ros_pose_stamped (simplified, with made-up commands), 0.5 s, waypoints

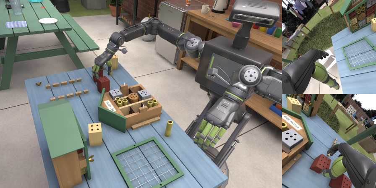R 434 -540 122, 0 1 -100, 99 -12 0, 58, tips 15 10 124, 24 84 125, 6 83 125, -10 40 66, -21 39 60. L 501 161 267, 0 0 -100, -100 0 0, 96, tips 15 12 123, 21 -106 124, 4 -106 125, -13 -107 122, -28 -104 102. Base. Camera 1025 323 771, -59 -55 -60, -72 69 8
right_pose: {position: {x: 0.4343, y: -0.5403, z: 0.1221}, orientation: {x: -0.749, y: -0.663, z: -0.003, w: 0.002}}
right_gripper: {position: 0.0583}
right_thumb: {thumb_x: 0.0152, thumb_y: 0.0102, thumb_z: 0.1244}
right_index: {index_x: 0.0236, index_y: 0.0835, index_z: 0.1253}
right_middle: {middle_x: 0.0061, middle_y: 0.0835, middle_z: 0.1252}
right_ring: {ring_x: -0.0098, ring_y: 0.0400, ring_z: 0.0662}
right_little: {little_x: -0.0214, little_y: 0.0393, little_z: 0.0597}
left_pose: {position: {x: 0.5008, y: 0.1613, z: 0.2669}, orientation: {x: 0.707, y: -0.707, z: -0.001, w: 0.001}}
left_gripper: {position: 0.0960}
left_thumb: {thumb_x: 0.0151, thumb_y: 0.0120, thumb_z: 0.1231}
left_index: {index_x: 0.0211, index_y: -0.1056, index_z: 0.1242}
left_middle: {middle_x: 0.0040, middle_y: -0.1062, middle_z: 0.1253}
left_ring: {ring_x: -0.0125, ring_y: -0.1069, ring_z: 0.1215}
left_little: {little_x: -0.0281, little_y: -0.1044, little_z: 0.1022}
base: {forward: 0.0000, left: 0.0000, turn_left: 0.000}

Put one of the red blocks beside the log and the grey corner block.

right_pose: {position: {x: 0.4328, y: -0.5396, z: 0.0852}, orientation: {x: -0.749, y: -0.663, z: -0.006, w: -0.001}}
right_gripper: {position: 0.0643}
right_thumb: {thumb_x: 0.0152, thumb_y: 0.0072, thumb_z: 0.1244}
right_index: {index_x: 0.0236, index_y: 0.0865, index_z: 0.1253}
right_middle: {middle_x: 0.0061, middle_y: 0.0865, middle_z: 0.1252}
right_ring: {ring_x: -0.0098, ring_y: 0.0401, ring_z: 0.0655}
right_little: {little_x: -0.0215, little_y: 0.0393, little_z: 0.0589}
left_pose: {position: {x: 0.5009, y: 0.1610, z: 0.2670}, orientation: {x: 0.707, y: -0.707, z: -0.001, w: 0.001}}
base: {forward: -0.0001, left: -0.0002, turn_left: 0.000}
